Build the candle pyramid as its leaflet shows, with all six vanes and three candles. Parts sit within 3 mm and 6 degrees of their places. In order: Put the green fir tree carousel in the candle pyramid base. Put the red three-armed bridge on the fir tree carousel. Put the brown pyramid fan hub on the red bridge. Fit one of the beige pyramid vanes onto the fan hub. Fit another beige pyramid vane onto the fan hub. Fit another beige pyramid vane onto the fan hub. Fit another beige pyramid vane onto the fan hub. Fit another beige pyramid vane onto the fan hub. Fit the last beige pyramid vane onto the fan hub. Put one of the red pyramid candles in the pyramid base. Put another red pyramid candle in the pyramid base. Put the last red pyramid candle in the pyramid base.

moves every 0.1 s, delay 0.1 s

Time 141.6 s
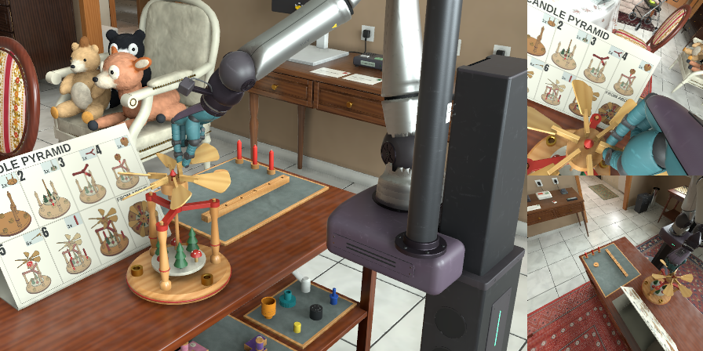C524 R458628566485597484431502573000t515537624i516554625m507544564r490541558l478541553e566531567

R503501500499503501500
R503502500
R503503500
R502502500
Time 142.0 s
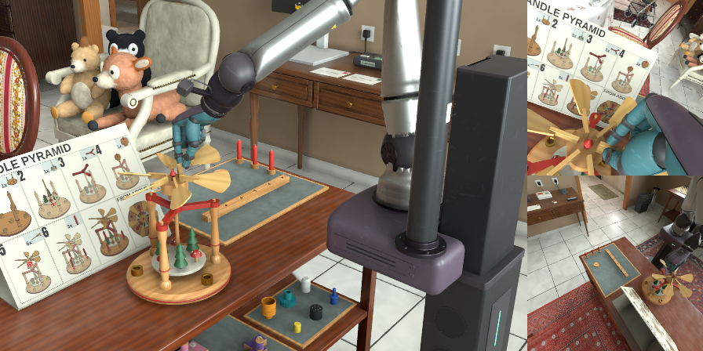C524 R458629566484597483434502575000t515537624i516554625m507544564r490541558l478541553e565532567

R502501500500500500500
R502500499
hold
hold
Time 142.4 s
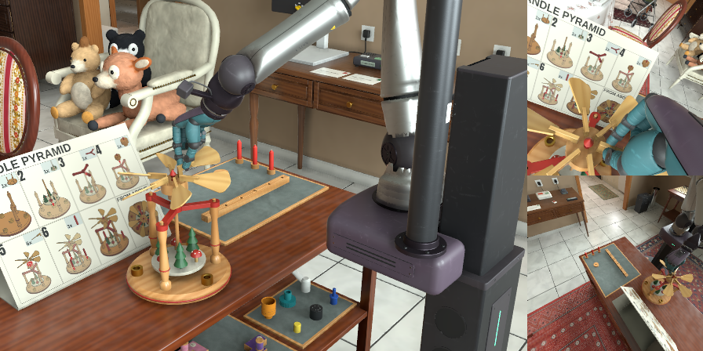C524 R458630566484597483434502575000t515537624i516554625m507544564r490541558l478541553e564532567

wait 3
R503498500
R503497500
hold
R503498500
hold
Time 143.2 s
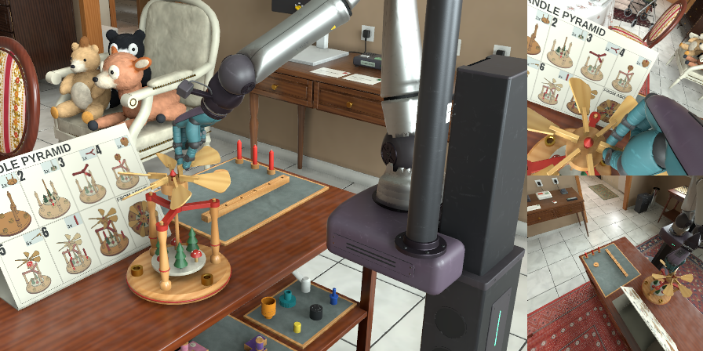C524 R458630566484597483434502575000t515537624i516554625m507544564r490541558l478541553e565532567

hold
R503502500499500501500
R503505501498500502500
R504509502496500502500
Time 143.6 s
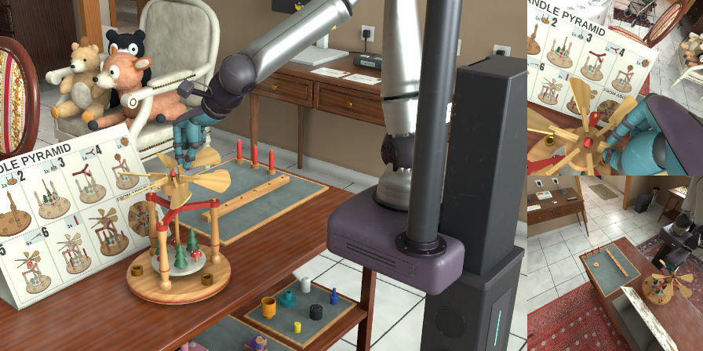C524 R459630566484597483434502575000t515537624i516554625m507544564r490541558l478541553e565532567

R504511502495500503500
R503509501496498502500
R502505501498496502500
R501501501499494501500
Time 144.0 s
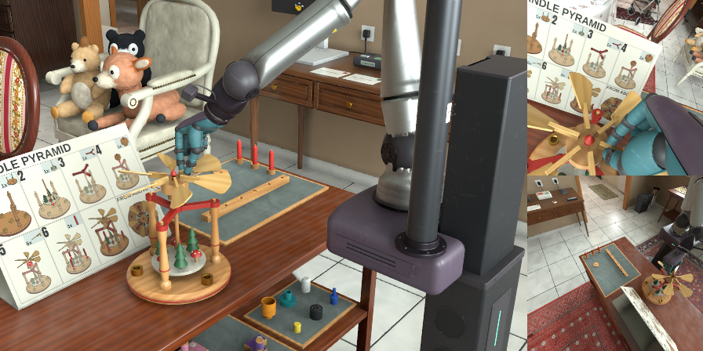C524 R459634567482596478433504574000t515537624i516554625m507544564r490541558l478541553e564532569

R501499501500493501500
hold
hold
hold
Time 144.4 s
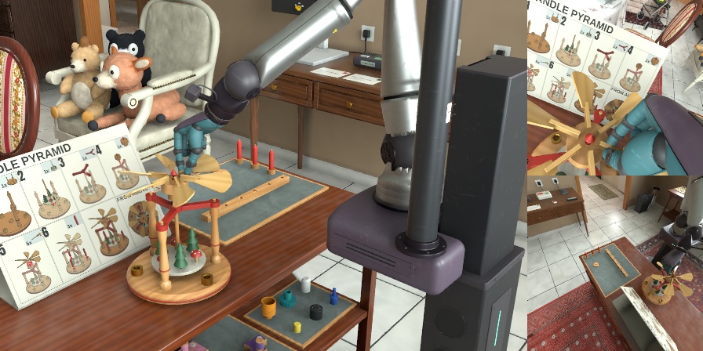C524 R459634567483596477428504570000t515537624i516554625m507544564r490541558l478541553e565533571

hold
hold
Rt500503499i500496499
Rt501500500i500499500
Rt500498500i500502500
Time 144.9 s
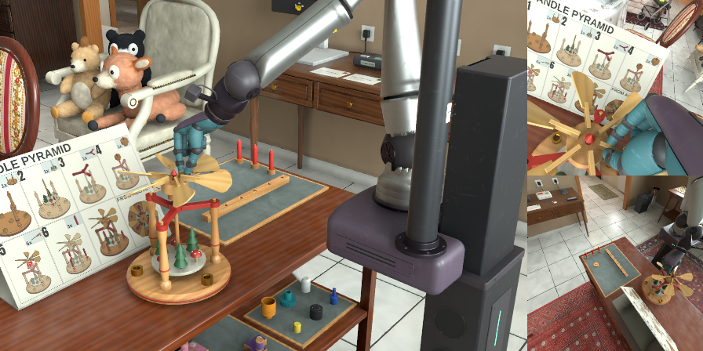C524 R459634567483596477428504569000t515536624i516554626m507544564r490541558l478541553e565533571

Rt500496500i499504500
Rt500493500i499509500m500500502r500500502l500500502
Rt500495500i499508500r500498503l501498503
Rt500498500m500499507r500499506l501498503
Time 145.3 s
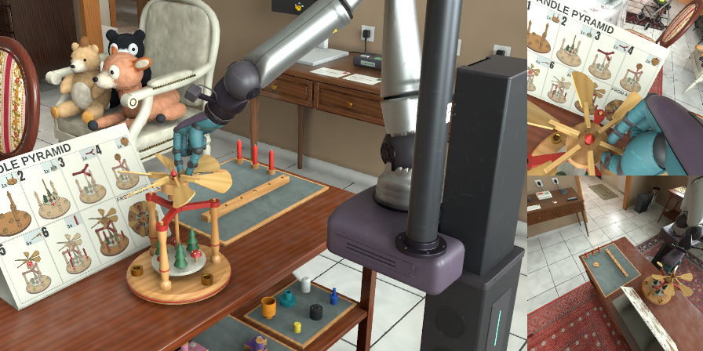C524 R459634567483596477428504569006t515531624i516560626m507544566r490541559l478541554e565533571

Rl501498503
R502496500500499500500m500501504l500500502
R502489500m500500502r500500502l500500502
R502484504501500500500t500495500i500505500m500500502r500500502
